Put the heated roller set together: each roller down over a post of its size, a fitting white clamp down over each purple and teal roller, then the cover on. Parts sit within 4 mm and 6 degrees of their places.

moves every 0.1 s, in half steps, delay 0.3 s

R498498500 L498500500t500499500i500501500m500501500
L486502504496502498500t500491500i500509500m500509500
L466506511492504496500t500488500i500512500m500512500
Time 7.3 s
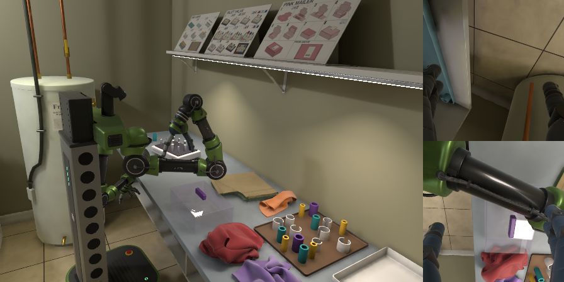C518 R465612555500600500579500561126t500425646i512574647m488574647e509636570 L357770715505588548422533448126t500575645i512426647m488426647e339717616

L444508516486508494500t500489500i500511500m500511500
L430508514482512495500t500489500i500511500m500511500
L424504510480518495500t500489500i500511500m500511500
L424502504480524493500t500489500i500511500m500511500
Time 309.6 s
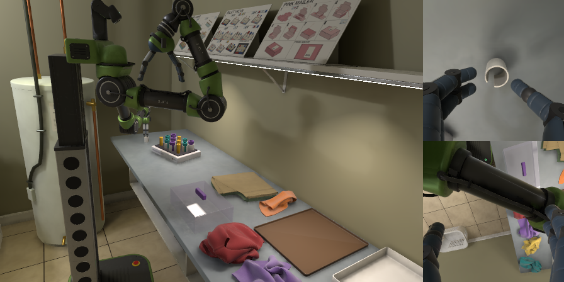C518 R454525509500600500594500535126t500425646i512574647m488574647e500549510 L376664780500600500483500599044t500532645i512470646m488470647e373621677

L500534506
L498526500
L498516498t500497500i500504500m500504500
L498508498t500496500m500505500
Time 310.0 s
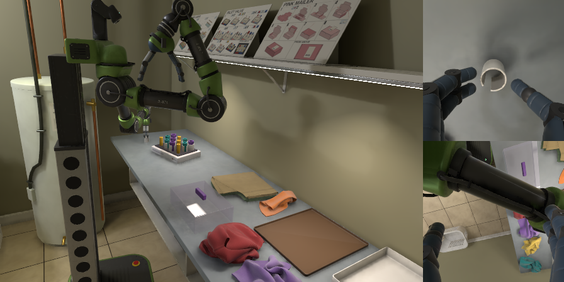C518 R454525509500600500594500534126t500425646i512574647m488574647e500549510 L376668781500600500483500599044t500532645i512470646m488470647e373620678

Li500504500m500505500
Lt500496500i500504500m500505500
Lt500496500i500504500m500504500
Li500504500m500503500
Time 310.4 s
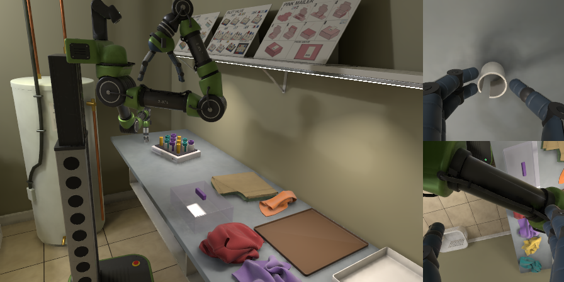C518 R454525509500600500594500534126t500425646i512574647m488574647e500549510 L376671781500600500483500599038t500529645i512473646m488473647e373620678

Lt500499500i500501500
Lt500495499i500503499m500505499
L498496498t500490497i500506498m500508497
L500482498t500489497i500508498m500509497
L500464496t500489497i500509498m500510497
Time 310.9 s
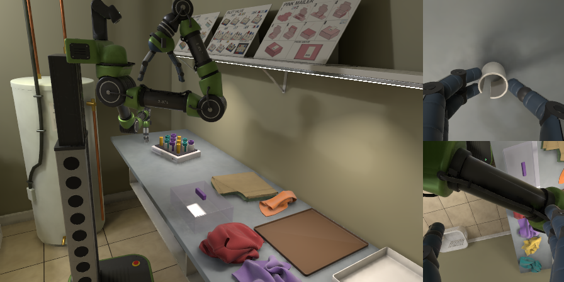C518 R454525509500600500594500534126t500425646i512574647m488574647e500549510 L376672781500600500483500599032t500526645i512477646m488477647e373620678

L504432494
L510408488i500508498
L523390477500502500500
L537390463500504500500
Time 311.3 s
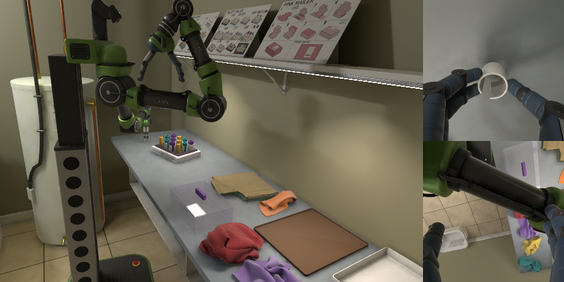C518 R454525509500600500594500534126t500425646i512574647m488574647e500549510 L376668781500600500483500599030t500524645i512478646m488478646e373620678

L557402448498508500500
L570418434498510500500
L584442423498512500500
L590462417498512500500
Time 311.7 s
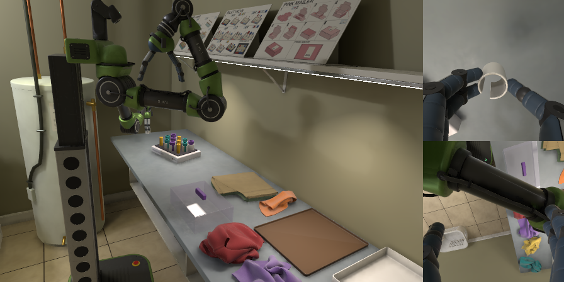C518 R454524509500600500594500534126t500425646i512574647m488574647e500549510 L381650777500600501484499599029t500524645i512478646m488478646e374620678

L593478413498512498500
L593486413498510498500
L595490413500510500500
L595494413500510500500
